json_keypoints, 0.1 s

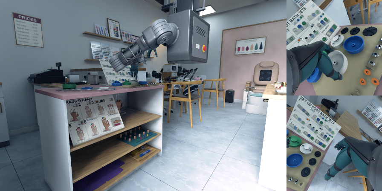R 542 -334 1102, 0 0 -100, 100 0 0, 96, tips 15 -12 123, 21 106 124, 4 106 125, -13 107 122. L 537 -61 874, 0 1 -100, -87 49 0, 83, tips 15 0 124, 24 -98 125, 6 -98 125, -10 -42 56. Base. Camera -438 950 916, 65 -75 -15, -76 -65 0
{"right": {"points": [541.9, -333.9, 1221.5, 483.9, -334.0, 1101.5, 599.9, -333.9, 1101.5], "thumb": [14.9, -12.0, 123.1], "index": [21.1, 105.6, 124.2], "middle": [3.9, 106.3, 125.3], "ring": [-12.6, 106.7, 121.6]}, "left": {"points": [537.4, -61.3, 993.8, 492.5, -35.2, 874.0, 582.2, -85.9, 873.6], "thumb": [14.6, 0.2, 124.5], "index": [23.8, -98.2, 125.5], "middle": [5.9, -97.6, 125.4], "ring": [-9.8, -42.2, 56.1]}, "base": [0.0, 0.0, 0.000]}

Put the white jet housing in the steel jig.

{"right": {"points": [541.7, -333.4, 1221.3, 483.7, -333.5, 1101.3, 599.7, -333.4, 1101.2]}, "left": {"points": [532.3, -21.2, 1014.8, 492.3, -1.8, 895.0, 572.1, -39.0, 894.7], "thumb": [15.6, -23.8, 124.4], "index": [22.9, -86.0, 127.3], "middle": [5.9, -86.8, 125.0], "ring": [-9.8, -42.3, 56.0]}, "base": [-0.2, 0.0, 0.000]}
